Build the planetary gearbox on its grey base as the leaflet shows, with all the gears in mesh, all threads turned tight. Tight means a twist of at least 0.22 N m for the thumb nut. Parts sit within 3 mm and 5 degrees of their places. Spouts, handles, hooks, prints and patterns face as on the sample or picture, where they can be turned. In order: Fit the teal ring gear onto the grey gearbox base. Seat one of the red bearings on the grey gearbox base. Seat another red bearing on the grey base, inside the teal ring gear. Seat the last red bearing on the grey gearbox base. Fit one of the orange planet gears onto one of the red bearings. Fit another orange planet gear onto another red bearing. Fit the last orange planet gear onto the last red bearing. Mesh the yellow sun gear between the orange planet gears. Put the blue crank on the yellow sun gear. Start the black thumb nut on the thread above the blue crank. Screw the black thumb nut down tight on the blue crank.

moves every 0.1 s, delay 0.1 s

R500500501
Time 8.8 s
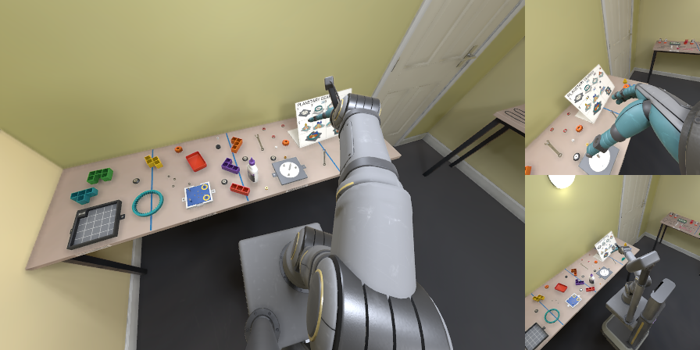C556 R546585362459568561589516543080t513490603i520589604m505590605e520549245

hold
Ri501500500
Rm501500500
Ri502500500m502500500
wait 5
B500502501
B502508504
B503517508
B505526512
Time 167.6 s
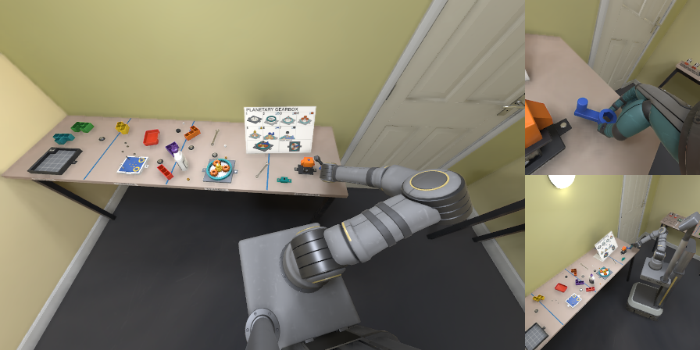C556 R578670370488592537596501529013t513521604i512556605m505537553e582575289

R497474507505517502500
R496472510506520502500e492493506
R494471513506522502500e492495510
R493471516506522502500e492498514
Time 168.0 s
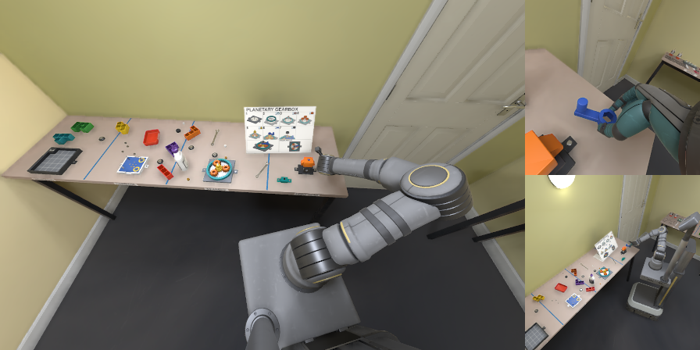C556 R577661373494590544600502509013t513521604i512556605m505537553e579572291

R492472518506523502500
R491474520507522502500
R490476521507523501500
R490477523507522500500
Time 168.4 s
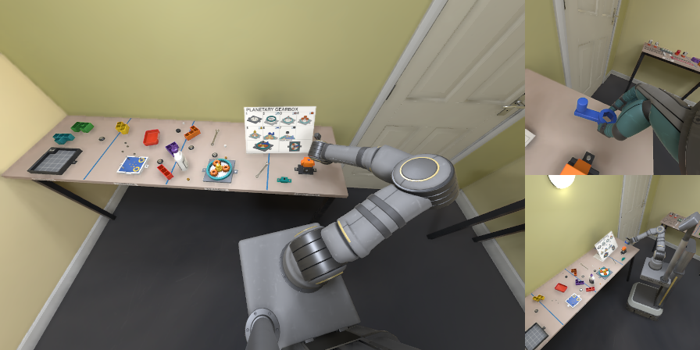C556 R575653379505586551599504484013t514521604i512556605m505537553e576572297

R490479524507523500500
R490480525507522500500
R490482525506521499500t501520494i504479492m500501499
R490484523506519499500
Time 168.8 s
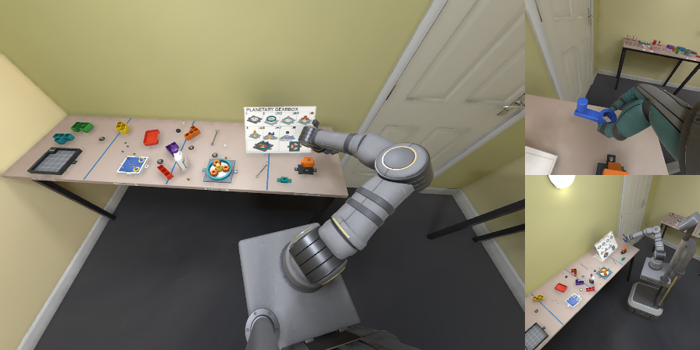C556 R572646387518582554592506460014t513521604i513556605m505537553e571575306

R491489519504516499500
R493492514503511499500
R496496508502507499500
R498498504
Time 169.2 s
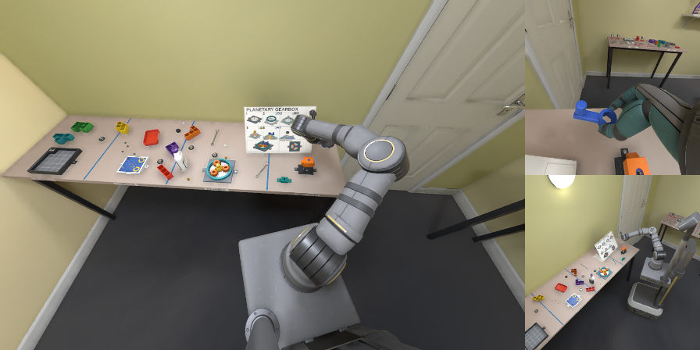C556 R570643392527580554585507447014t512521604i514556605m505538552e566577313

Rt504521494
hold
hold
B500501499
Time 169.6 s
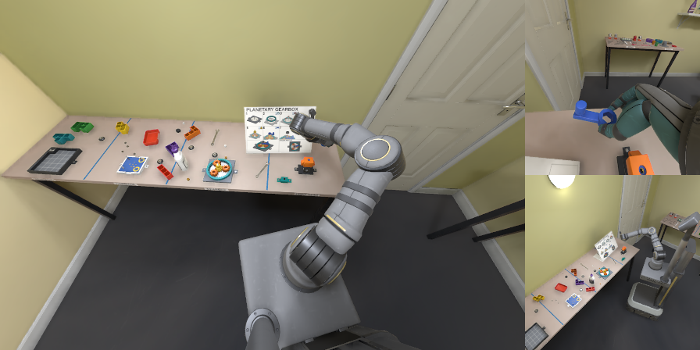C556 R570643392528579554584507446014t512520604i514556605m505538552e566578314

B500505498
R500499500 B501512495
Rt505521493 B502519492
B503525489
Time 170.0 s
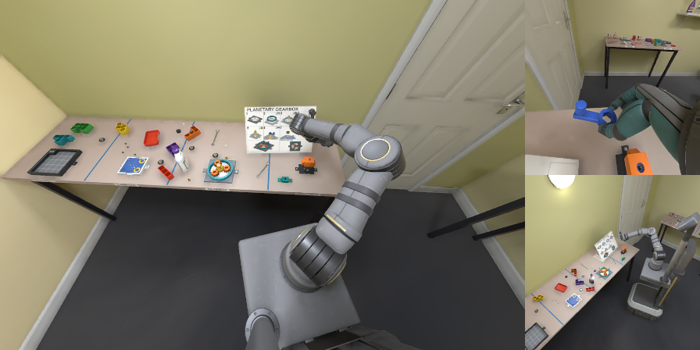C556 R570643392528579554584507446014t512520604i514556605m505538552e566578314

B504530486
B505536484
B505541482
B506546479
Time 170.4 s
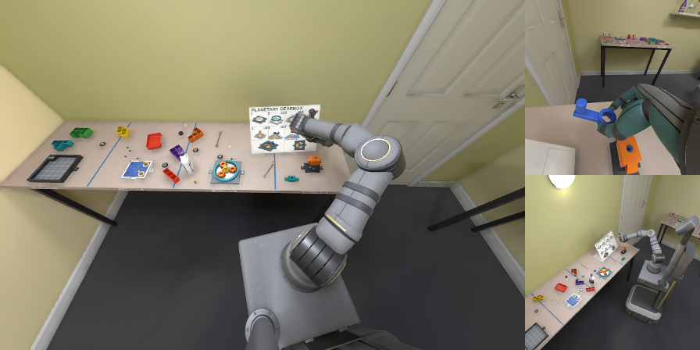C556 R570643392528579554584507447014t514520604i514556605m505538552e565578314

B507551477
B507556475
B508560473
B509564471
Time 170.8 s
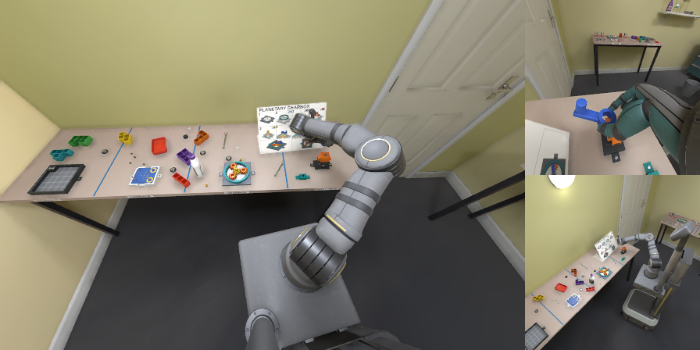C556 R570642392528579554584507447014t514520604i514556605m505538552e566578314

B509567470
B509569469
B510571468
B510574467
